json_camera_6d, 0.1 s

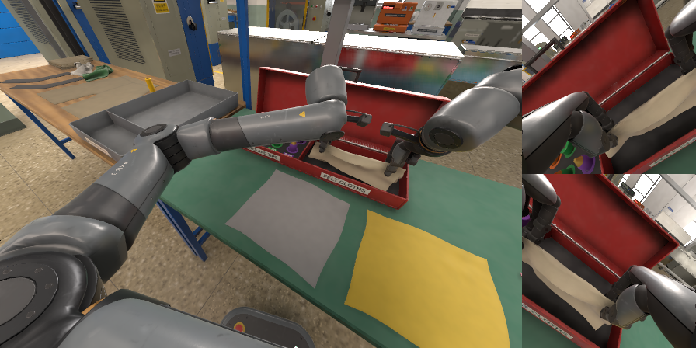R 350 -14 475, -1 70 72, 51 -61 60, 0, tips 16 37 124, 24 52 125, 6 53 125, -14 43 56. L 195 -87 540, 1 70 71, -50 62 -61, 0, tips 17 -35 124, 24 -51 125, 6 -50 125, -14 -43 57. Base. Head 14 46. Camera 418, 0 -70 -72
{"right": {"position": [0.350, -0.014, 0.475], "rotation": [-0.858, -0.370, 0.355, 0.513, -0.612, 0.601], "gripper": 0.000, "thumb": [0.016, 0.037, 0.124], "index": [0.024, 0.052, 0.125], "middle": [0.006, 0.053, 0.125], "ring": [-0.014, 0.043, 0.056]}, "left": {"position": [0.195, -0.087, 0.540], "rotation": [0.865, 0.353, -0.356, -0.501, 0.617, -0.607], "gripper": 0.000, "thumb": [0.017, -0.035, 0.124], "index": [0.024, -0.051, 0.125], "middle": [0.006, -0.050, 0.125], "ring": [-0.014, -0.043, 0.057]}, "base": [0.000, 0.000, 0.000], "head": [0.249, 0.798]}

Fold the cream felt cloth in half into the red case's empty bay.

{"right": {"position": [0.339, 0.004, 0.465], "rotation": [-0.858, -0.370, 0.356, 0.514, -0.611, 0.603], "gripper": 0.000, "thumb": [0.019, 0.055, 0.117], "index": [0.023, 0.041, 0.121], "middle": [0.006, 0.046, 0.121], "ring": [-0.014, 0.043, 0.056]}, "left": {"position": [0.185, -0.069, 0.533], "rotation": [0.865, 0.353, -0.356, -0.501, 0.615, -0.609], "gripper": 0.000, "thumb": [0.019, -0.052, 0.118], "index": [0.023, -0.043, 0.121], "middle": [0.006, -0.041, 0.120], "ring": [-0.013, -0.043, 0.057]}, "base": [0.000, 0.000, 0.001], "head": [0.249, 0.798]}
